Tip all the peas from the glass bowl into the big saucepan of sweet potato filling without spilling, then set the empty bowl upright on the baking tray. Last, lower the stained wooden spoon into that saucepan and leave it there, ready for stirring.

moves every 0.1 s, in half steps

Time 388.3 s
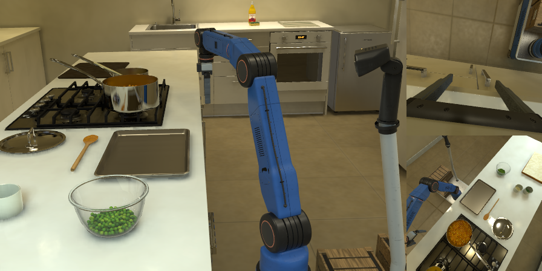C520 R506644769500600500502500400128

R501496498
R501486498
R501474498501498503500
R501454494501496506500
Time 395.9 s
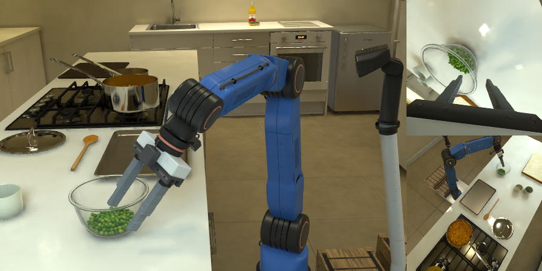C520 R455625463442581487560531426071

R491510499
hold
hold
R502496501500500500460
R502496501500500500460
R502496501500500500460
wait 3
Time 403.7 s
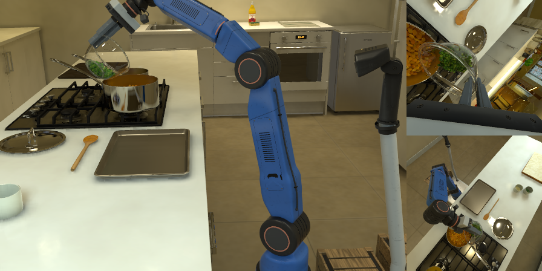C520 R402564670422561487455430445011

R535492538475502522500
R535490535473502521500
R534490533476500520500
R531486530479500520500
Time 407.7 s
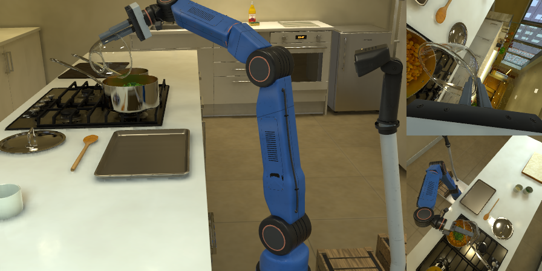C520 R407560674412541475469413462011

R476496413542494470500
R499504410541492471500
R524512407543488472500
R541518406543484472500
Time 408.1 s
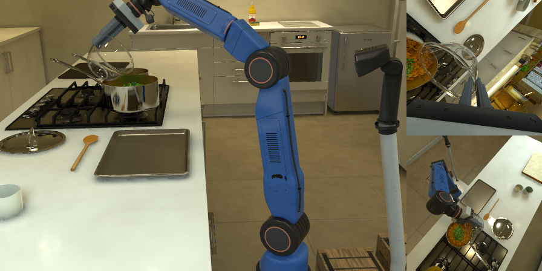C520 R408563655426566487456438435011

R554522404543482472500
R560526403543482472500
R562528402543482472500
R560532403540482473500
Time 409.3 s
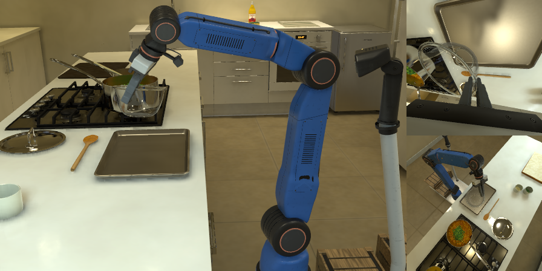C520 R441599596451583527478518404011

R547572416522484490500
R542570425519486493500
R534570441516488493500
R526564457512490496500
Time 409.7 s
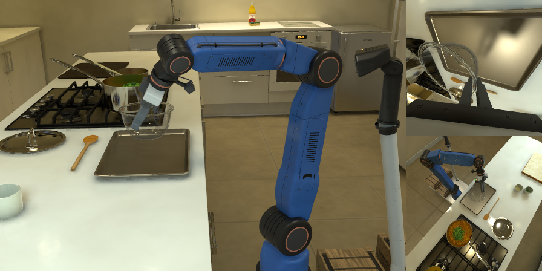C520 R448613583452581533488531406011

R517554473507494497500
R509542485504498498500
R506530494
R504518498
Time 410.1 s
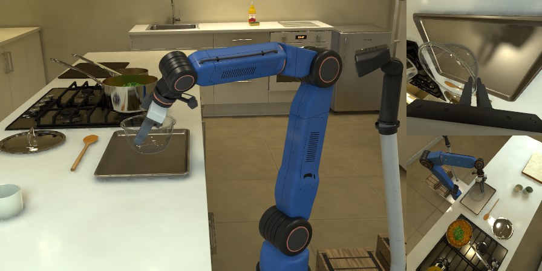C520 R450625579452581534490534406011

R503506499
R502500501
R503498499503500499500
hold
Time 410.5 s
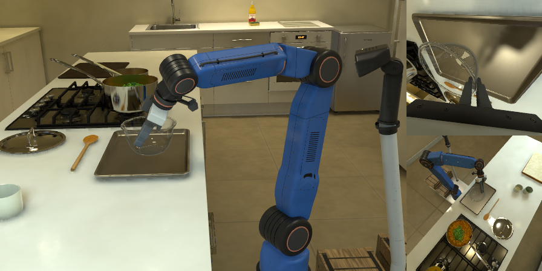C520 R450625579452581535490534407011

hold
hold
R500498500501500498537
hold
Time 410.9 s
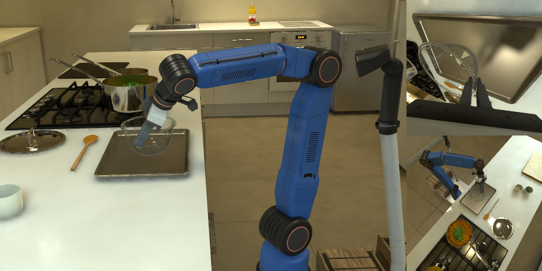C520 R450626579453581535491535407011

hold
R503498499
hold
hold
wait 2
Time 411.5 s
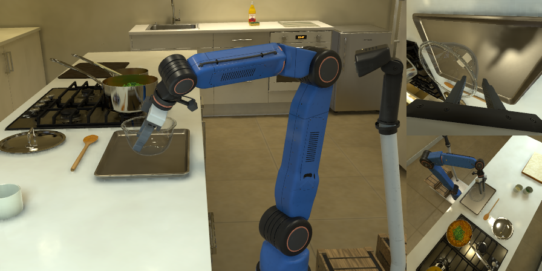C520 R450626579453581535491535407048

hold
hold
R502498501
hold
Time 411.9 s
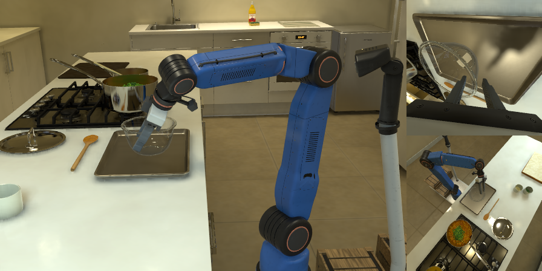C520 R450626579453581535491535407048

hold
hold
R504486498
R508474495
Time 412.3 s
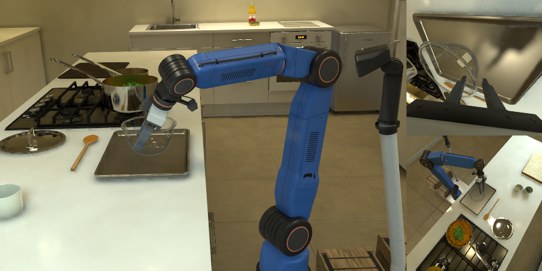C520 R450625579453581535491535407048

R512456491
R515444488
R511436486499494497500
R502442485500486496500
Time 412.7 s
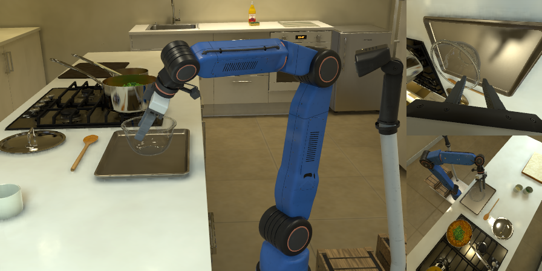C520 R452615577453581534493535407048

R485458486500474493500
R466476486499464490497
R453494488497456486500
R445504490497450486500
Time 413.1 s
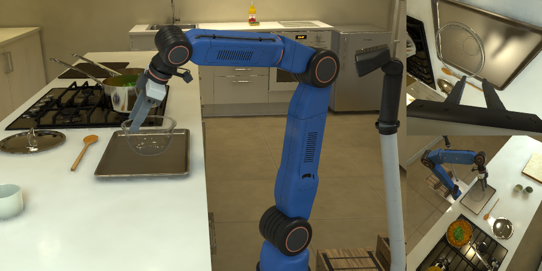C520 R446610574453586521518533407048

R442508491497448486500
R442508491497446486500
R441510489498446485500
R444510492498446485500
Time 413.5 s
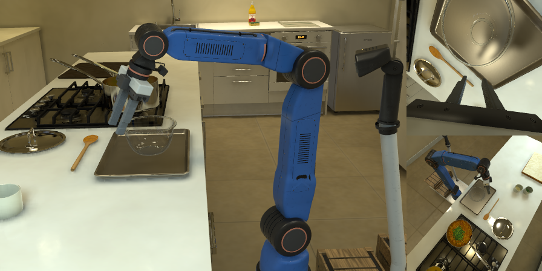C520 R435612573457590504551528419045

R445510490498446485500
R447508491497446486497
R446508493497448486500
R448510494498448485500
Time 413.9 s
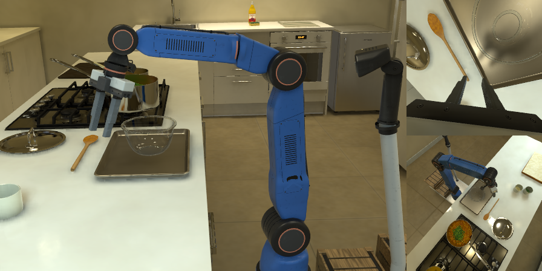C520 R421615571472595485584517449042

R448518494498450485500
R448526494497452486500
R451540496497456489500
R453554497497462489500
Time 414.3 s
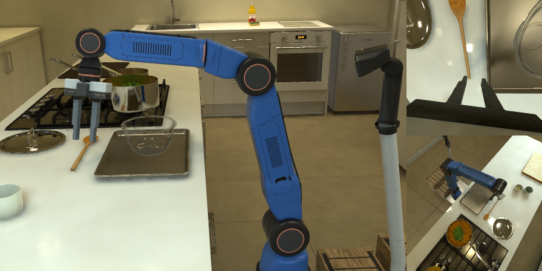C520 R410621570489597477598507481042

R457558497498470492500
R464554497500476493500
R479536496499482494500
R487524499499488497500
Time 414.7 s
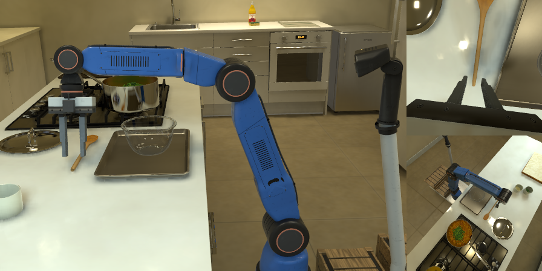C520 R402633570500597474600500500042

R496510500
hold
R501496498
hold
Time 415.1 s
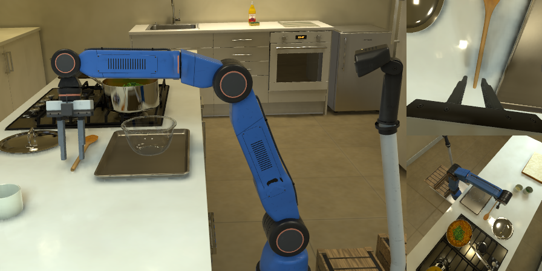C520 R401634570500597474600500502042

hold
R506500499
R507504497
R507506497
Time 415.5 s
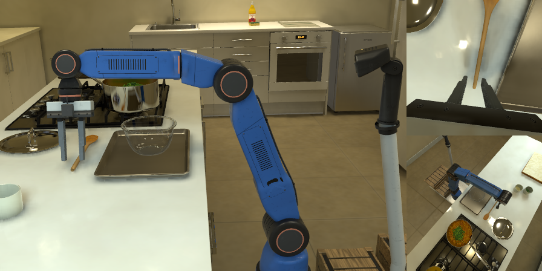C520 R402635570500597474600500502042

R507506497
R508506498
R508506498
R507506497500498500500
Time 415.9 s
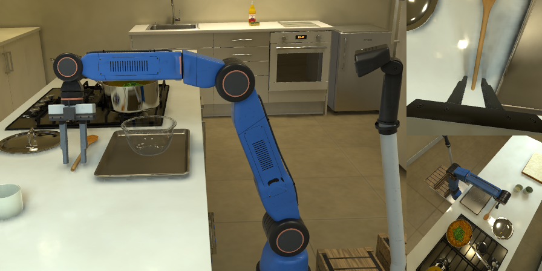C520 R403637569500597474600500502042

R504506498
R501508498
R501508498
R503508499
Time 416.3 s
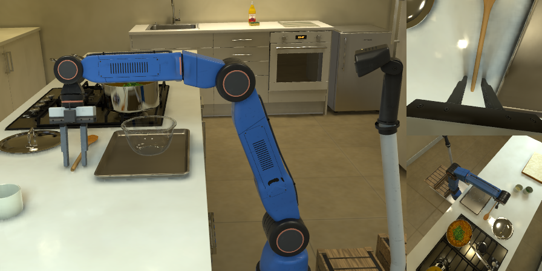C520 R403639569501597474600500503042

R501496498
hold
hold
hold
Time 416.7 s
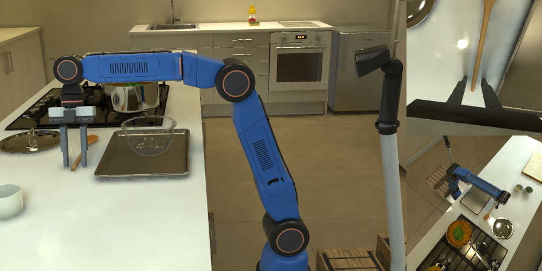C520 R403639569501597474600500503042

hold
hold
R503496499500500500460
R503496499500500500460
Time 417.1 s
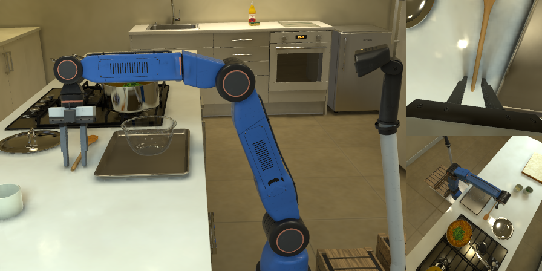C520 R403639569501597474600500503042

R503496499500500500460
R503496499500500500466
hold
hold
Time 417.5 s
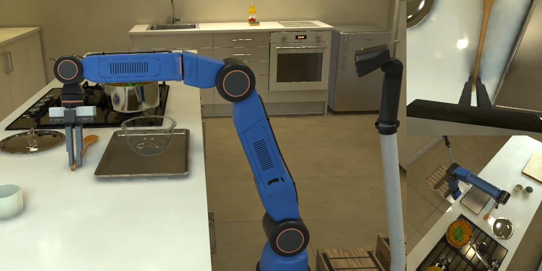C520 R403639569501597474600500503012

hold
hold
hold
hold
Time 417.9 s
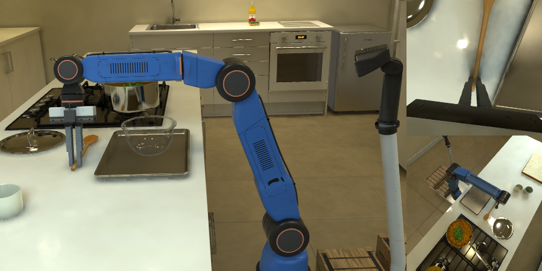C520 R403639569501597474600500503012

R501484498
R501466498
R500444500
R500432500
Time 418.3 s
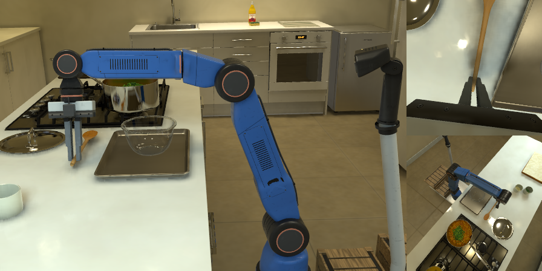C520 R403633569501597474600500503012

R503440499
R504456498
R503476499
hold
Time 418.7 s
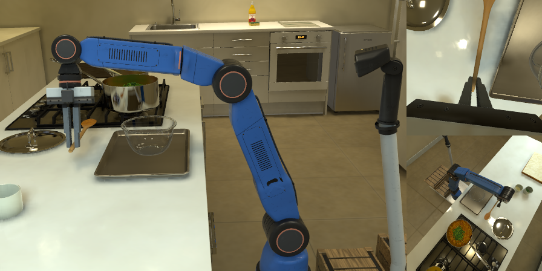C520 R403624569501597474600500503012

hold
hold
R501484506499504502500
R501470517497506505500
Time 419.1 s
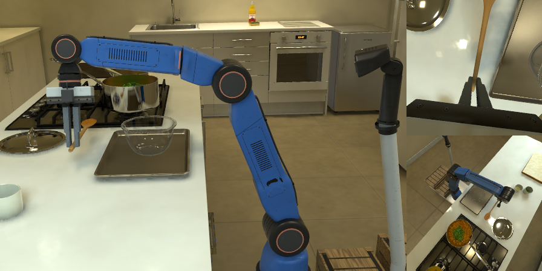C520 R403624569501597474600500503012

R502446534494510510500
R500426549490512513500
R499406563487516518500
R498398572486520519500
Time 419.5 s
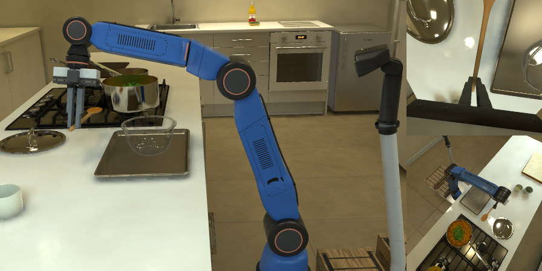C520 R403610580489594467599509493012

R501388575485522521500
R500388577485520521500
R499390579485520521500
R499394579485522521500
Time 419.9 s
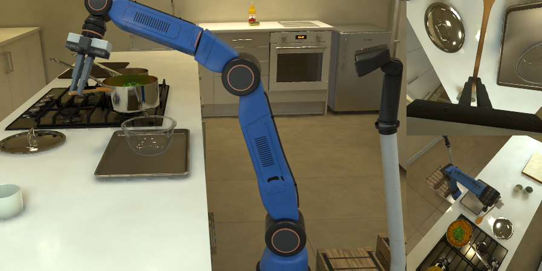C520 R402587596470587460595522476012

R499402586483524525500
R500412596480526525500
R499424605479528527500
R499436609478528529500
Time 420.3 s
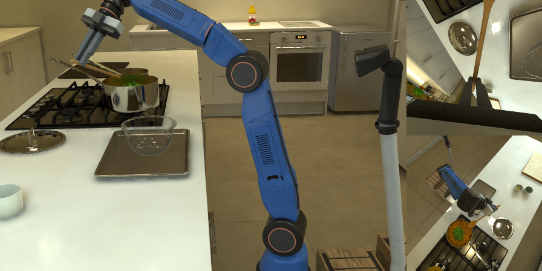C520 R402568617448573456584532456012

R502442611477528530500
R505448611478528529500
R510464602478524524500
R517480590477518521500
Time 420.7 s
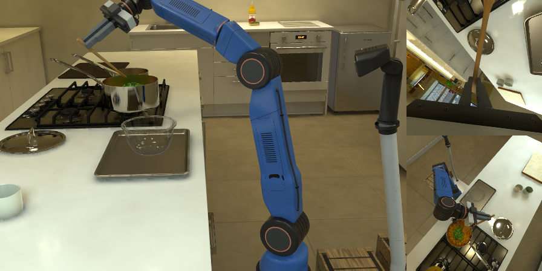C520 R403558640427553456566538435012

R524500576478512517500
R528518562481506512500
R526536549489502507500
R523548540
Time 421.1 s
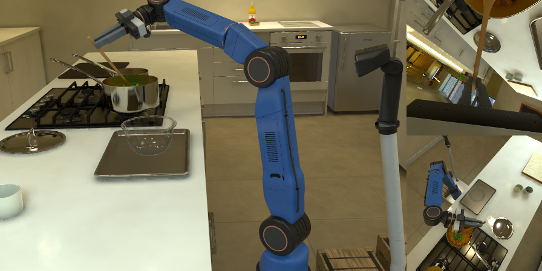C520 R407561654420539454559535427012

R519558526504500498500
R514564516511500493500
R509568508518500490500
R505566503519500488500
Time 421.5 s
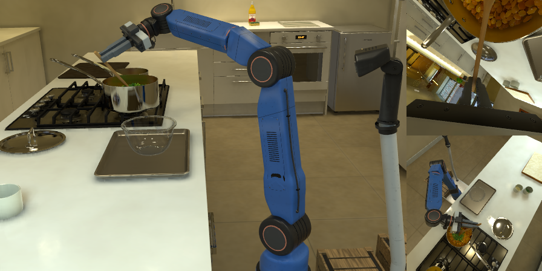C520 R410576660421544457560537429012

R503562502519500488500
R502558501521500489500
R504550500520500491500
R504542500517500492500
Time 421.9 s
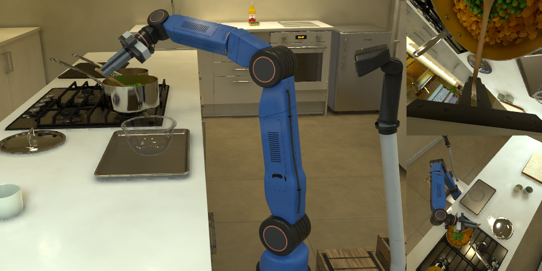C520 R410588660425554463563542434012

R504528500512500491500
R503518499509500494500
hold
hold
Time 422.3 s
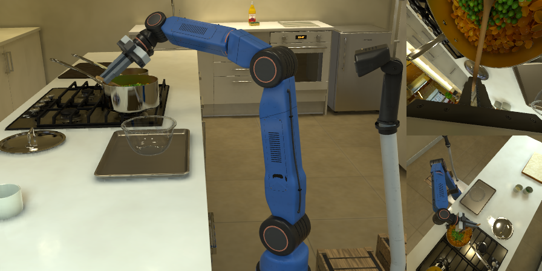C520 R410594660428561467565544438012

hold
hold
hold
R503496499500500500534
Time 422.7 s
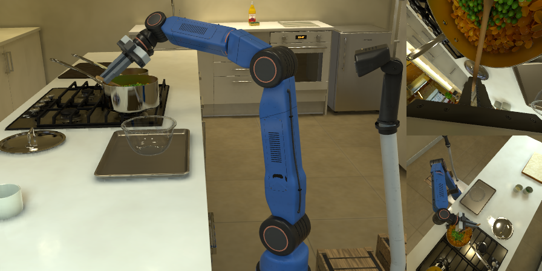C520 R410594660428561468565544438012

hold
hold
hold
hold
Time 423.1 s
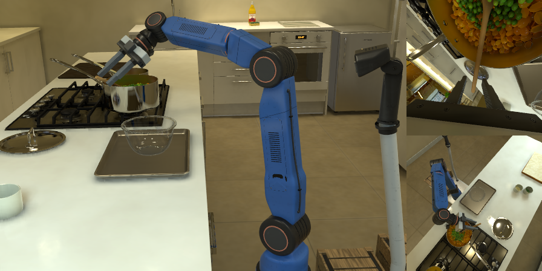C520 R411594660428561467565544438046

R506492499
R509486501
R517476503
R524466507
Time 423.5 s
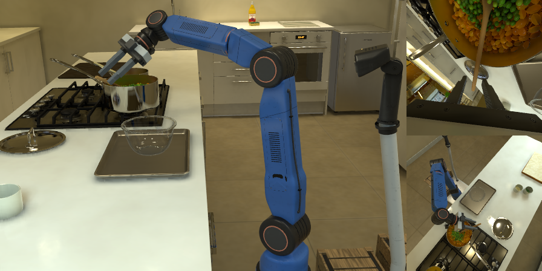C520 R412592661428561467565544438046

R538454511
R549442511
R559432511
R566430510
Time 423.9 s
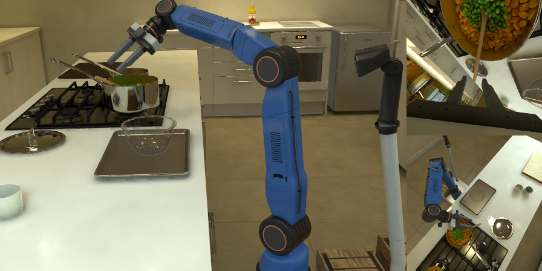C520 R421581664428561468565544438046

R566434508
R561440504
R546454502
R531470500
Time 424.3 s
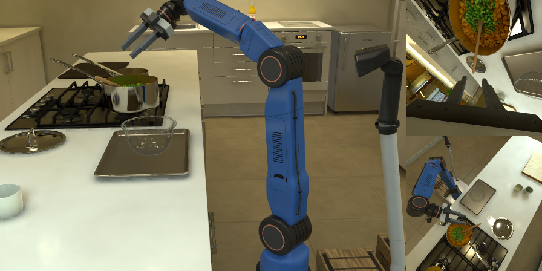C520 R433571665428561468565544438046

R517484499
R508492498
hold
hold
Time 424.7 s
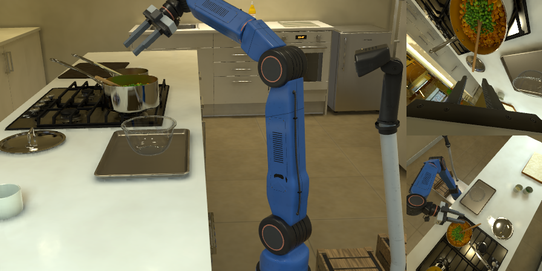C520 R436568666428561468565544438046

hold
hold
hold
hold
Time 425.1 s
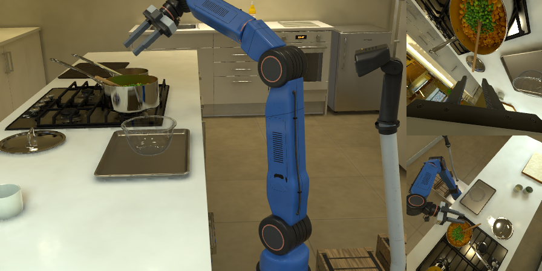C520 R436568666428561467565544438046

hold
hold
hold
hold
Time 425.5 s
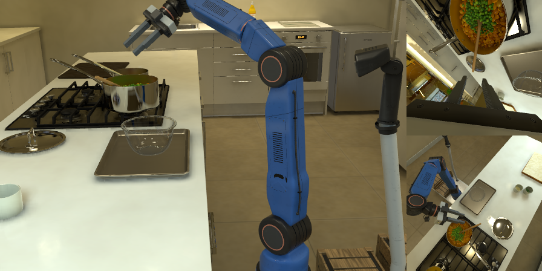C520 R436568666428561467565544438046

hold
hold
hold
hold
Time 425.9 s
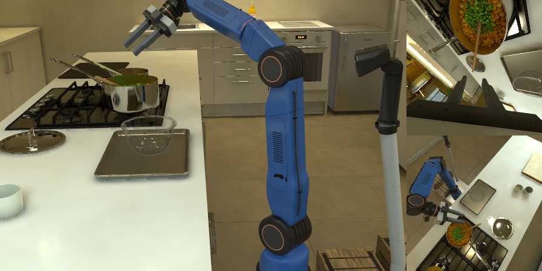C520 R436568666428561467565544438046

hold
hold
hold
hold
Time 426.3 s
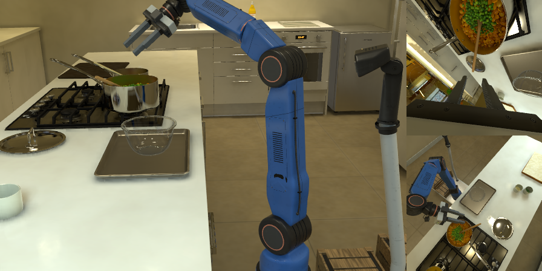C520 R436568666428561467565544438046

hold
hold
hold
hold
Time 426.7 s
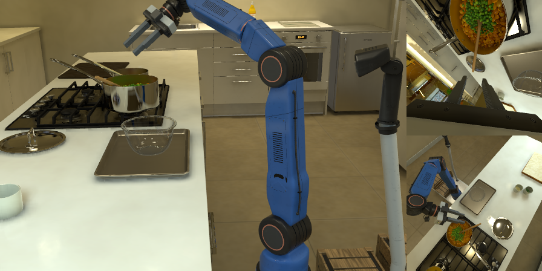C520 R436568666428561467565544438046

done
